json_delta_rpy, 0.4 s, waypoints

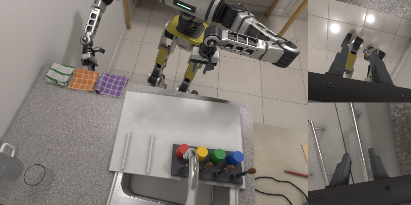R 538 -299 76, 67 64 -38, 39 14 91, 33. L 324 208 267, 0 0 -100, 33 -94 0, 39. Base. Camera 920 300 1011, -41 -22 -89, -52 85 3

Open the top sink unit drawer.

{"right": {"position": {"x": 27.1, "y": 26.6, "z": -15.0}, "grip": 0.27}, "left": {"position": {"x": 0.1, "y": 0.0, "z": 0.3}}, "base": {"forward": 0.2, "left": 0.0, "turn_left": 0.0}}
